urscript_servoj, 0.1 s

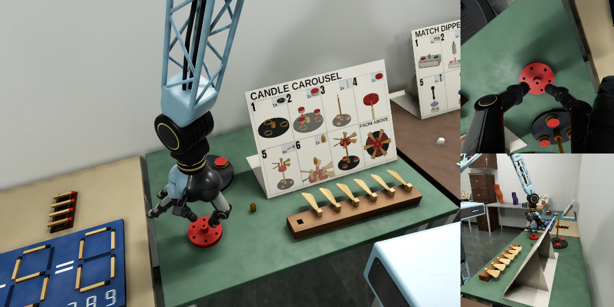R joints -50 43 -4 113 8 21 -21, 470 449 68, 2 4 -100, 49 87 4, 29, tips 0 -28 175, 30 122 159, 0 25 178, -30 125 157. Torso joints 577. Camera -7 419 653, 76 -9 -64, -20 -97 -10
servoj([-0.8791, 0.7584, -0.0647, 1.9777, 0.1473, 0.3663, -0.3585])
rq_move(206)
set_thumb([0.000, -0.028, 0.175])
set_index([0.030, 0.122, 0.159])
set_middle([0.000, 0.025, 0.178])
set_ring([-0.030, 0.125, 0.157])
set_torso([0.577])

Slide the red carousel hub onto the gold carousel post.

servoj([-0.8745, 0.7821, -0.0596, 1.9698, 0.1478, 0.3490, -0.3600])
rq_move(205)
set_index([0.030, 0.126, 0.156])
set_ring([-0.030, 0.125, 0.156])
